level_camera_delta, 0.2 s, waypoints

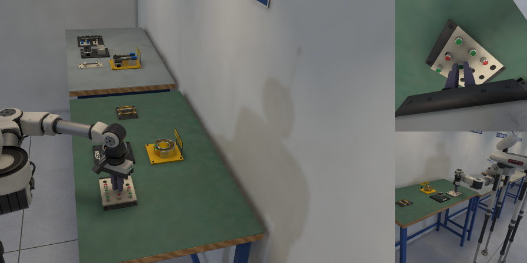R -233 919 1064, 0 100 0, -93 0 38, 12. Base. Camera 955, 3 53 85, 100 -6 0

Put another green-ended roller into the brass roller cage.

R500476501500500500496 B500500500
